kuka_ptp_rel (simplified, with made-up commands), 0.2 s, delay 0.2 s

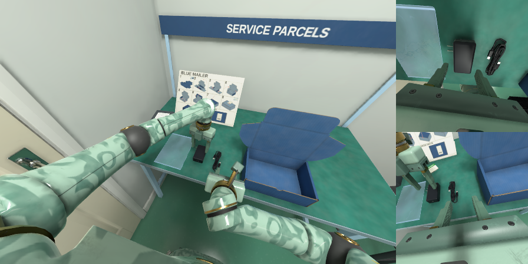R joints 41 13 -81 122 34 -135 -52, 404 -11 127, 80 -2 -60, -3 -100 0, 47. L joints 68 12 -63 57 104 -125 71, 540 127 72, -19 4 -98, -21 -98 0, 63. Torso joints 349. Base. Head 16 45. Camera 140 23 588, 68 20 -70, 28 -96 0

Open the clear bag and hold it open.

L: PTP_REL {A1 -1.09, A2 1.23, A3 0.65, A4 4.42, A5 -1.26, A6 -0.86, A7 -12.38}
L: GRIP(55.7)
